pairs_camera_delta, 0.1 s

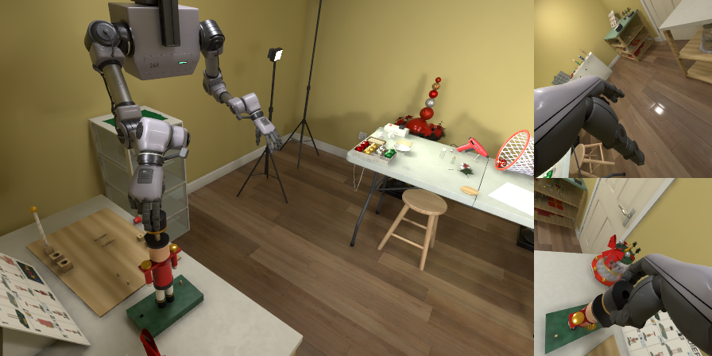R -289 105 833, -10 87 48, 10 49 -87, 49, tips 14 15 124, 23 79 125, 5 79 126, -12 43 55, -28 41 51. L -8 -149 1529, 8 85 52, -64 -36 68, 96, tips 15 12 123, 26 -105 124, 5 -106 125, -16 -106 122, -40 -102 103. Base. Camera 898, 7 -85 -51

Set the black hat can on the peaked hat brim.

R: position x=+0 y=+4 z=+2 grip=-15 thumb thumb_x=+2 thumb_y=+21 thumb_z=-4 index index_x=-1 index_y=-11 index_z=-1 middle middle_x=+0 middle_y=-10 middle_z=-2 ring ring_x=+0 ring_y=+0 ring_z=+0 little little_x=+0 little_y=+0 little_z=+0 | base forward=+0 left=+0 turn_left=+0.0
